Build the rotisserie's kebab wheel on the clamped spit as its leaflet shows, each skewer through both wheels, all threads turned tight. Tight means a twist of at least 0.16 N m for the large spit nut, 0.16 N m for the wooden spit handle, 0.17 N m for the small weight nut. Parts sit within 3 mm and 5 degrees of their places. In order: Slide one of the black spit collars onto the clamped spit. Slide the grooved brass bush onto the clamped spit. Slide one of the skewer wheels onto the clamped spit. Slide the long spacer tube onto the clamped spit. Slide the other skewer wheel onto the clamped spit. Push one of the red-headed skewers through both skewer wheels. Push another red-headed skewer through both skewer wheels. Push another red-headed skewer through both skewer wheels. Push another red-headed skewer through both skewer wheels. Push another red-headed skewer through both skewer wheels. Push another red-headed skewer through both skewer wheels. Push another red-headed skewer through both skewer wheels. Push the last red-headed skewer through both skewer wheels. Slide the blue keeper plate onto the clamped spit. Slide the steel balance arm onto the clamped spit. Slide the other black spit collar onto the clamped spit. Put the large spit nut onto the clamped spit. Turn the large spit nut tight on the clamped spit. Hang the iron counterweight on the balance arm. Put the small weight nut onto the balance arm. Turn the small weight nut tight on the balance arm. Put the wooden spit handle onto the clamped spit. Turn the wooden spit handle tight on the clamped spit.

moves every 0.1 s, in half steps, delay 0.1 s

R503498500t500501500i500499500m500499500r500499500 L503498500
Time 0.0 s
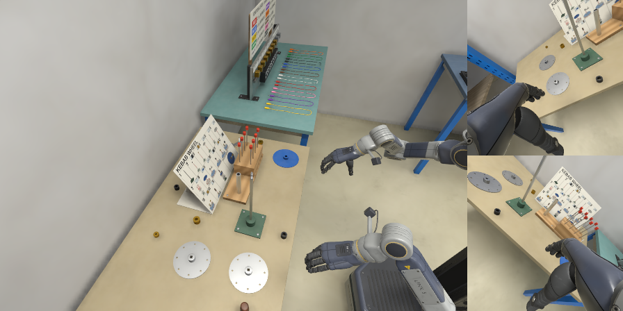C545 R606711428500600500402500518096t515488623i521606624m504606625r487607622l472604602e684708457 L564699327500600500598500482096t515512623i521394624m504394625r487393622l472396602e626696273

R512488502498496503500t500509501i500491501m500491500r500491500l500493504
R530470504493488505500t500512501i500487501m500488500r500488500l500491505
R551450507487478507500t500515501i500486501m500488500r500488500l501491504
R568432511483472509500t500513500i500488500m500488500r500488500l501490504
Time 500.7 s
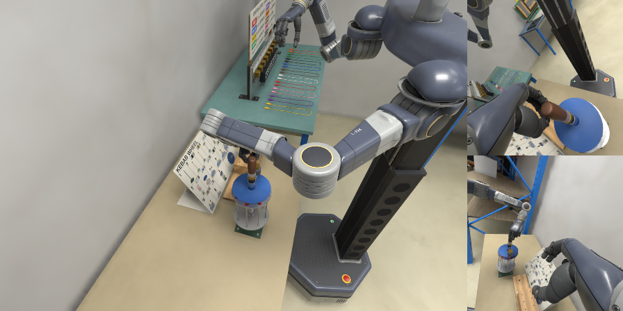C545 R551596497496591458417474451056t515511624i524582625m507582626r490540566l479539560e614621540 L507657399499600501416500446004t511459622i523435626m506445623r490459557l479459552e538598333

Lt504505502i501505499m501497501r499499500
L501502483497502500500t505504501i500505499r499500502l500501502
Lt505503501i500505499m500498501r500500503l501501503
L502500497500500500500t504501500r500501504l501501503
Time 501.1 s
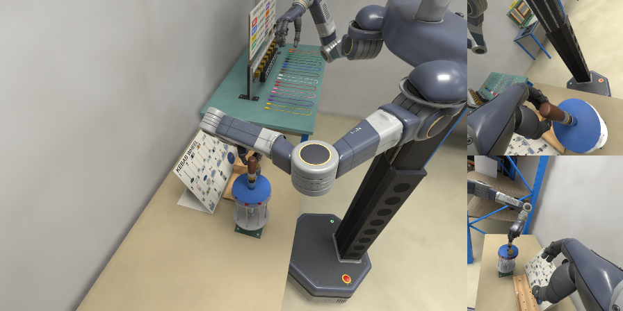C545 R551595497496591458417474451056t515511624i524582625m507582626r490540566l479539560e613621540 L507657398499600500414499449015t511466624i524431627m507441624r490458558l478459553e537598335

L501500498l501501503
Li500506499r500500502
hold
L502500497500500500500
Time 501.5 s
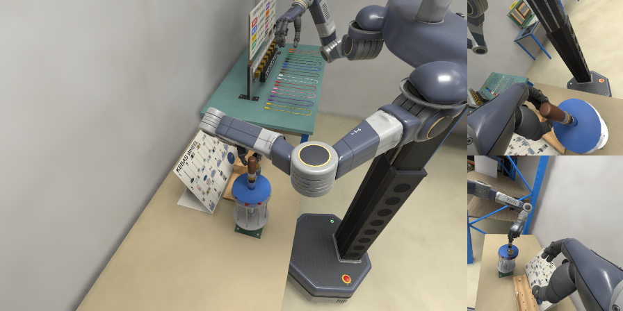C545 R551595497497591458417474451056t515511624i524582625m507582626r490540566l479539560e613621539 L507657399499600501414500449017t512468624i524432627m506440625r490459562l479460556e537598335

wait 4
L502500497
hold
hold
hold
Lt501499500i499503499r500500501
Lt500499500i500501500r500500501
Lt500501500i500499500m500499500r500500499
Lt500503500i500497500m500497500r500500499
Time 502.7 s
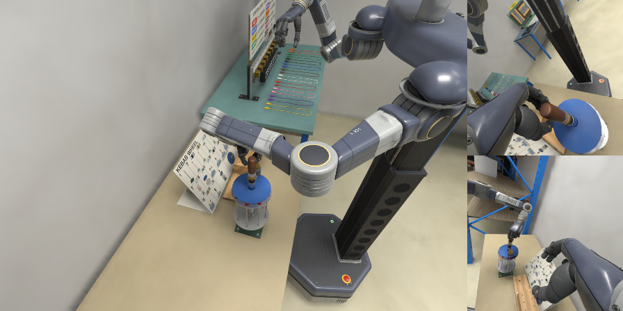C545 R551595497496591458417474451056t515511624i524582625m507582626r490540566l479539560e613621539 L507657399499600501414500449018t512469624i525432627m506440625r490459563l479461556e536598335

Lt500504500i500496500m500496500
Lt501507500i500495499m500491500r500500501
Lt502508500i500495499m500489500r500500502l500500502
L503498500i499498499
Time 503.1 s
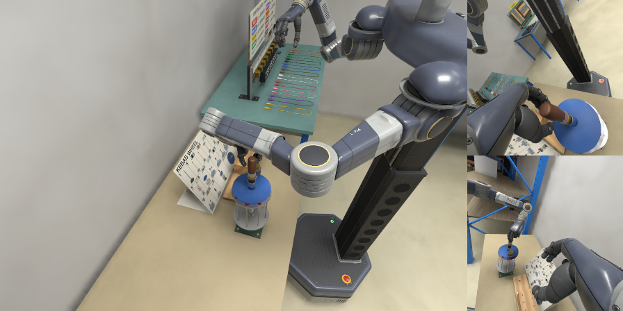C545 R551595497497591458417474451056t515511624i524582625m507582626r490540566l479539560e613621539 L507657399499600501414500449029t513475624i525427626m506433625r490459562l479461556e536599335

Lr500500502
Li499501500r500500502l500500502
L505500491499486502500i500501500
L510504475497448500500r500501501
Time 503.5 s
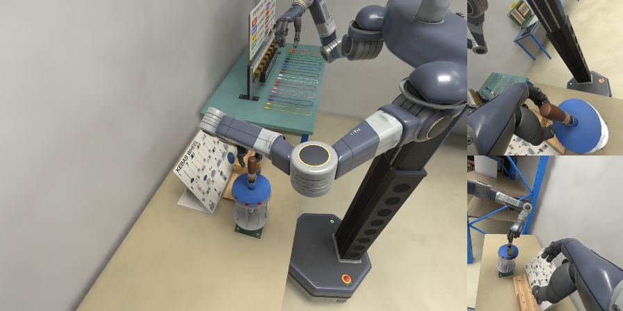C545 R551596497496591458417474451056t515511624i524582625m507582626r490540566l479539560e613621539 L507657398499600500416499446038t514479624i524426626m506427625r490459565l479461559e537599334

L512506466500418497500r500501501e553510414
L509502476501406498500t501500500
L505498491500404500500
L502498497500404500500e557492438
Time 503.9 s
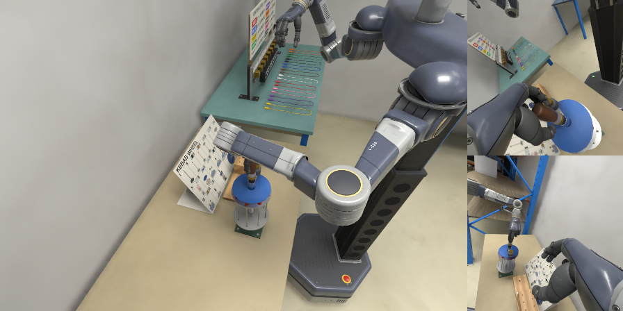C545 R551595496496591458417474451056t515511624i524582625m507582626r490540566l479539560e613621539 L509658394500600499459499409039t515479624i524426626m506425626r490460566l479461560e547600320

L501498498502420501500m500503500
L498498499502458501500i500501500
Lm500504499
Li499502500
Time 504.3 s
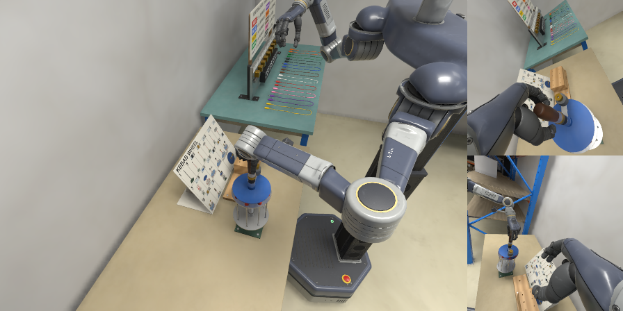C545 R551595497496591458417474451056t515511624i524582625m507582626r490540566l479539560e613621540 L509657394501600500504499400038t515479624i524426626m506426626r490460566l479461560e556599310

L502500497
Lt500495501i500501500m500501500
Lt500498500i500502499
Lt501488497i499508498m500507498r500500498l500500499
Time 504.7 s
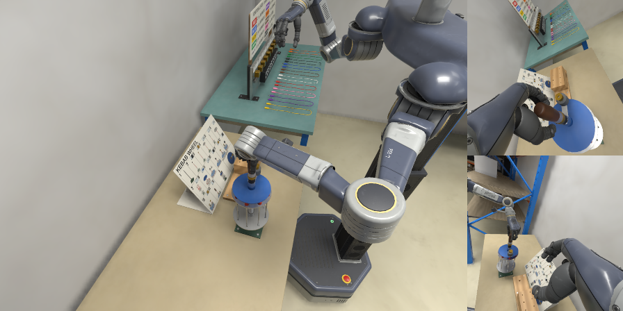C545 R551595497497591458417474451056t515511624i524582625m507582626r490540566l479539560e613621540 L509657394501600500504500400036t515477624i524426626m506427625r490460566l479461560e556599310

Lt502476492i498515496m499514495r500500497l500500497
Lt504466485i498522494m499520492r500500497l501500497
Lt503472488r500500497
L502498494500510500500t503471487i498521494m500519493r500500497l501499498
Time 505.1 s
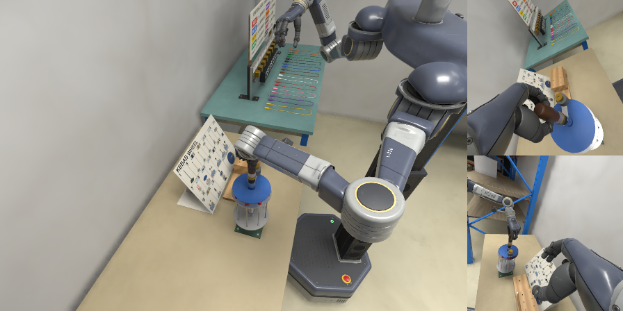C545 R551596497496591458417474451056t515511624i524582625m507582626r490540566l479539560e613621540 L509658395501600500504500400023t516468622i524429625m506430624r490460563l479461557e556599310

L502500494500538500500r500500497l500500498
L504500495500562500500i497522494r500500497l500500498e463510537
L507500495500572500500r500500497l500500498
L508500493500574500500
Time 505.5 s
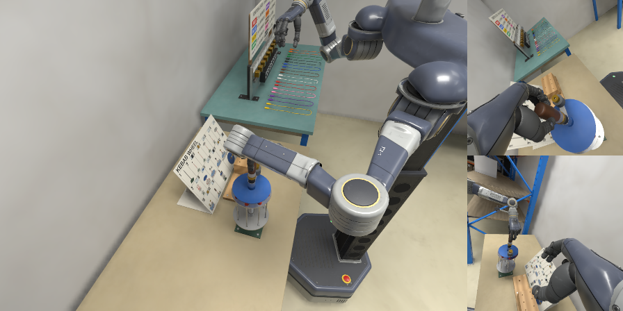C545 R551595497497591458417474451056t515511624i524582625m507582626r490540566l479539560e613621540 L508657395500600500473500404022t522467622i524428625m505432624r490460560l479460554e552600314

L509500492498574499500t494472487i497523493m501515493r500499498l500499498e451496558
L510500490498576499500e450486563
L512500489497576500500t488473488m502514494l500499498e454486563
L509500489497564500500r499499499e466492555
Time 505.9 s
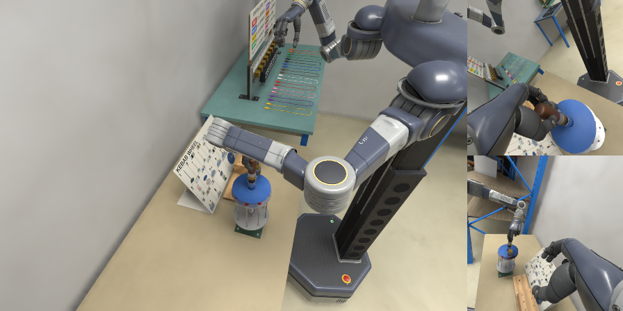C545 R551596497497591458417474451056t515511624i524582625m507582626r490540566l479539560e614621539 L508657395500600501428500431019t526466622i524430625m504433624r491459557l479459552e543600325

L502500491498536499500t489473487i498517494m502517493l500499499e478492537
Li499510497m501520492r499499499e489496520
Lt496471486i499507499m499526490r500498499
hold
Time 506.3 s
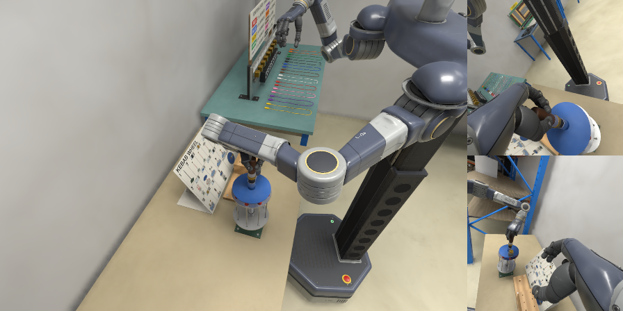C545 R551595496496591458417474451056t515511624i524582625m507582626r490540566l479539560e613621539 L510658393501600499414501449011t516462621i523445622m506429625r490458556l478458551e538599332

L500500503500500500500t498473487i499503500m499528488 B500500500
Lt498473487m500530487
hold
Lt497479490i499510496m494524490
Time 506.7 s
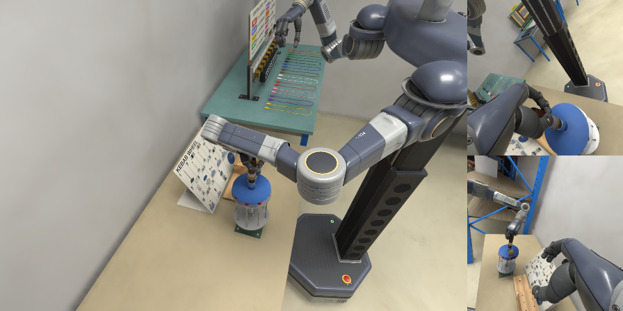C545 R551595496497591458417474451056t515511624i524582625m507582626r490540566l479539560e613621539 L510658392502600499414501449000t517455619i522445622m512435624r490457556l478458551e539599331

Lt502479489i498514495m494520492
hold
Lt503480489i498515494m495520491
Lt502482489m495521491
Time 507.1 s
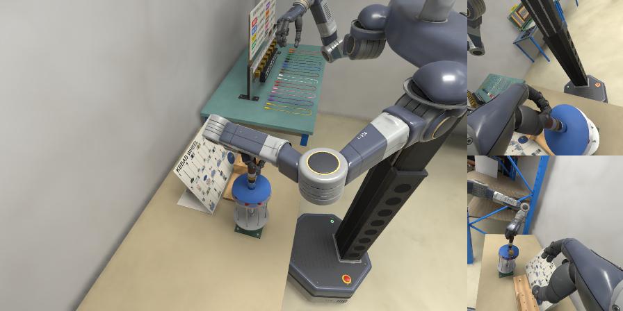C545 R552595496496591458417474451056t515511624i524582625m507582626r490540566l479539560e613621539 L511658392502600499414501450000t517449618i522444624m510439625r490457556l478458551e539599331

Lt501486491i498513495m495518492r500500501l500500501
Lt498504499i499501499m495507496r500501502
Lt497525505i500486502m496494499r500501505l500501504
Lt496532506i501482502m497488500r500502505l501502505
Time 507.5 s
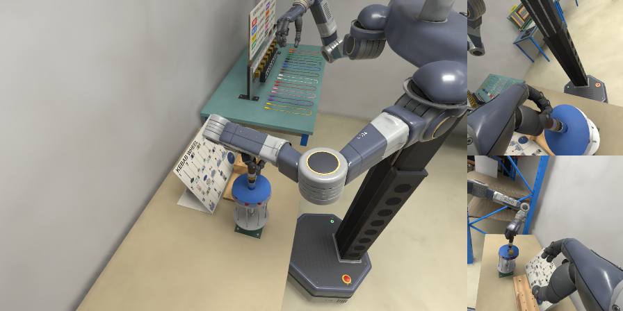C545 R552595496496591458417474451056t515511624i524582625m507582626r490540566l479539560e613621539 L511658392502600499414501450000t518451617i525443624m509438625r490457557l478458552e539599331

Lt496531506i500484502m498489500r500501504
Lt498518502m498494500
Lt500504500i499498500m497498499r500500502l500500502
Lt501498500r500500502
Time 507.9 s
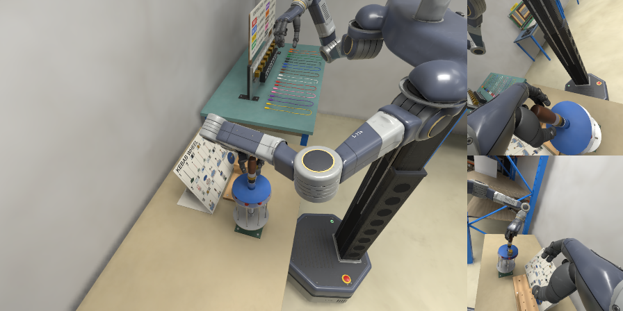C545 R550596497497591458417474451056t515511624i524582625m507582626r490540566l479539560e613621539 L509658394502600499414501449044t514484624i525426626m507424625r490459562l479460556e538599332

L505496504500480503500t501496500m500502500r500500502l500500502
L495496519501442506500r500500502
L493496522500416503500i500501499e534506448
L496498512502406501500m501501500r500501501e546502437
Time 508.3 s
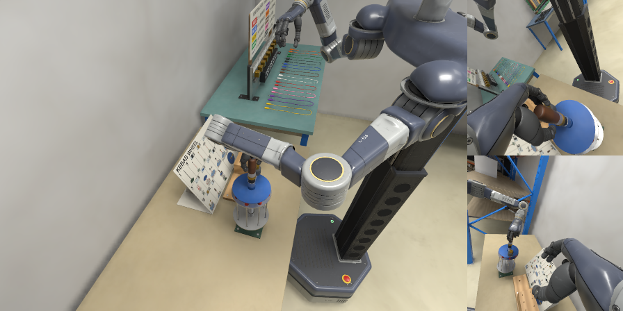C545 R551595496496591458417474451056t515511624i524582625m507582626r490540566l479539560e614621539 L508657396499600499432499427039t515480624i524426626m506426625r490459565l478460559e541600328

L500498503502404501500r500501501l500501501e554498433
L504498498502406501500
L504498498502428501500
L504498498502466501500l501500500
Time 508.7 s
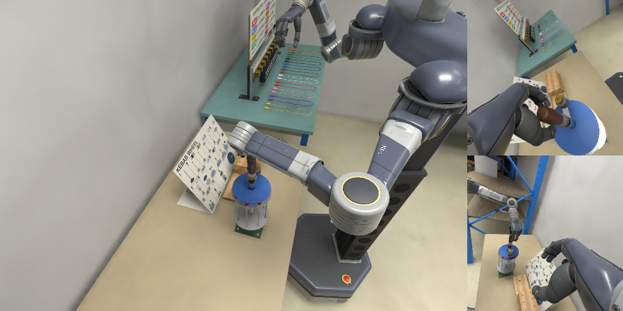C545 R551595496497591458417474451056t515511624i524582625m507582626r490540566l479539560e614621539 L508657397500600499495499400038t515480624i524427625m507426625r490460566l478461560e552599314

hold
hold
L500500500500500500500
Le496492502
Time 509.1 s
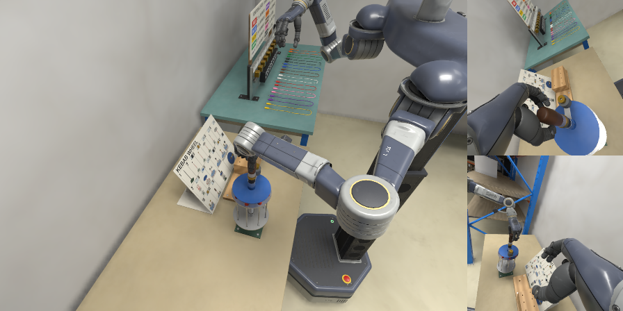C545 R551596496497591458417474451056t515511624i524582625m507582626r490540566l479539560e613621539 L508657397499600499503499400038t515480624i524427625m507426625r490460566l479461559e554599311

hold
hold
hold
hold
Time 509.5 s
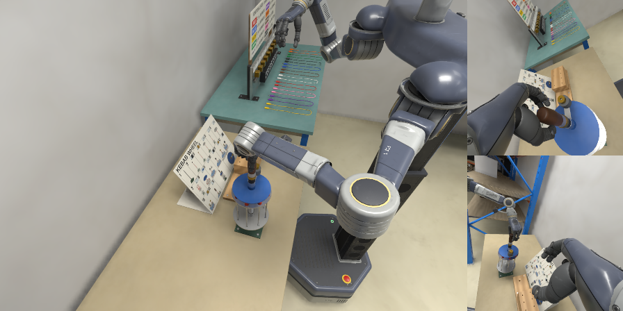C545 R551595496496591458417474451056t515511624i524582625m507582626r490540566l479539560e613621539 L508657397499600499503499400038t515480624i524427625m507426625r490460566l479461559e554597311

Lt500497500i500503500m500504500
Lt500491500i500504500m500505500
L504500498t500497500m500505500
Lt500502500i500504500m500505500
Li500504500m500504500
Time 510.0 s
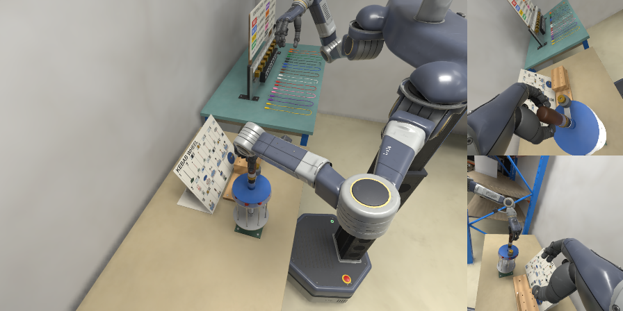C545 R551595496497591458417474451056t515511624i524582625m507582626r490540566l479539560e613621539 L508657397499600499503499400032t514478624i524431625m507432625r490460566l479461559e554597311

Li500504500
Lt501489499i499502500m499503499r500500499l500500499
Lt502474494i498508498m499509496r500500497l500500498
Lt501494499i499502499m500502499r499500500l500500501
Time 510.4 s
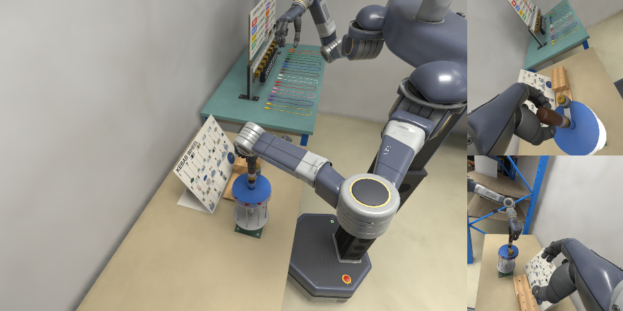C545 R551595496497591458417474451056t515511624i524582625m507582626r490540566l479539560e613621539 L508657397499600499503499400027t515478624i524435625m506436625r490460565l479461559e554597311

Lt502481495i499510497m500507498r500500499l500500499
Lt504469489i498518494m500513495r500500497l500500498
Lt504463485i497520493m499515493r500500497l501500497
L503498502500504500500t505463485i497520493m499515493r500500497l501499497
